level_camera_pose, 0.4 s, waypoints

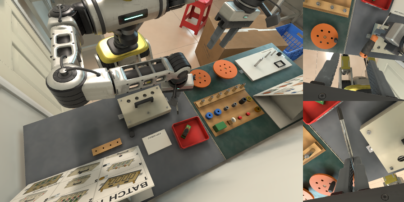R 128 534 325, 17 98 13, -98 18 -2, 5. L 239 340 410, -18 98 -7, -90 -20 -39, 50. Base. Camera 1451, 4 88 48, 100 -5 0
R532633331517598513402518498005 L560585352482598493410480461050 B500500500

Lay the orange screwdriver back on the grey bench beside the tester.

R541651339498600505408500460000 L572585365500600500408500460050
